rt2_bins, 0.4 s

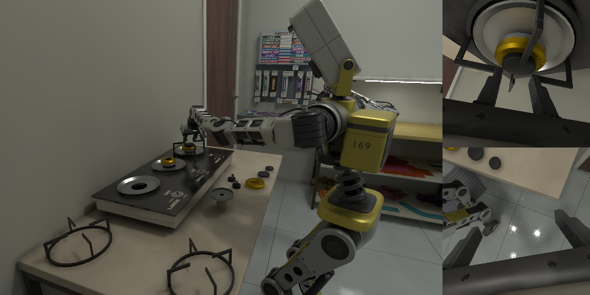R 275 -413 234, 28 38 -88, 81 -59 0, 110. L 718 46 146, 55 -24 -80, 40 91 0, 40. Base. Camera -187 874 517, 61 -73 -32, -77 -64 2

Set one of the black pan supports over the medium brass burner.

0 128 128 128 128 128 128 0 128 128 126 129 128 128 139 128 128 128
